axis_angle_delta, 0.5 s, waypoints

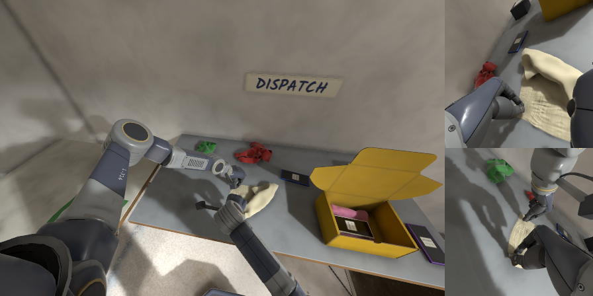R 432 35 34, -1 0 -100, 100 -10 -1, 0, tips 14 38 125, 16 52 126, 7 45 63, -10 43 56, -22 42 51. L 575 25 23, -1 1 -100, -63 77 1, 0, tips 13 -42 125, 17 -51 125, 6 -45 63, -10 -42 56, -22 -42 51. Base. Head 10 42. Camera 116 15 684, 73 13 -67, 17 -98 0

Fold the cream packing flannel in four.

right position: 0.0 0.0 0.0; thumb: 0.1 1.6 -0.5; index: 0.2 -1.3 -0.5; middle: 0.0 0.0 0.1; ring: 0.0 0.0 0.0; little: 0.1 -0.1 0.1
left position: 0.0 -0.1 0.9; thumb: 0.2 -0.4 -0.2; index: 0.0 0.2 -0.1; middle: 0.0 0.1 0.6; ring: 0.0 0.2 0.6; little: 0.1 0.2 0.5
